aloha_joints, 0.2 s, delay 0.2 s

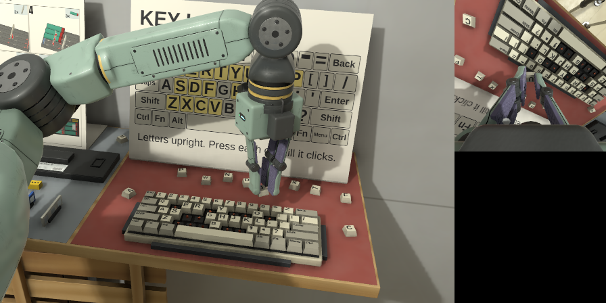R joints 7 117 74 86 64 106 -121, 510 -414 69, 1 -1 -100, -35 94 -1, 14. Torso joints 618. Camera -89 -306 474, 86 -7 -50, -6 -100 4
[0.117, 2.034, 1.287, 1.496, 1.120, 1.853, -2.104, 0.11, 0.618]

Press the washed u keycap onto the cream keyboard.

[0.028, 1.973, 1.174, 1.667, 1.113, 1.896, -1.703, 0.00, 0.618]
